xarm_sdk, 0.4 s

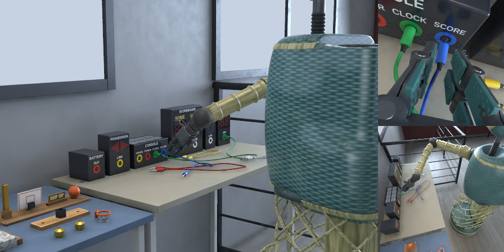R 864 -79 64, 71 14 -69, 19 -98 0, 23. Base. Camera -850 1317 515, 74 -65 -15, -66 -75 0
arm.set_servo_cartesian([864.0, -79.2, 64.3, -179.7, -46.5, 10.6])
arm.set_gripper_position(172)
base.move(0.0, 0.0, 0.0)

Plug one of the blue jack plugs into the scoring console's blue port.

arm.set_servo_cartesian([865.7, -78.5, 63.1, -179.7, -46.3, 10.7])
arm.set_gripper_position(0)
